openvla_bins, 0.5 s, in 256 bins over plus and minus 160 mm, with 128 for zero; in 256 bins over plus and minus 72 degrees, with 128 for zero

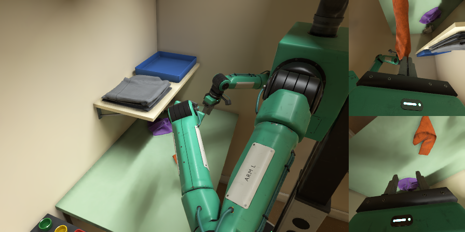R 176 -12 1275, -30 78 55, -63 27 -73, 50. L 69 -14 896, 21 -4 98, -88 -44 18, 3. Base. Camera 953, 2 -83 -56

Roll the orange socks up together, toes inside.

106 156 133 129 106 106 116 108 154 104 125 128 129 10 128 128 128
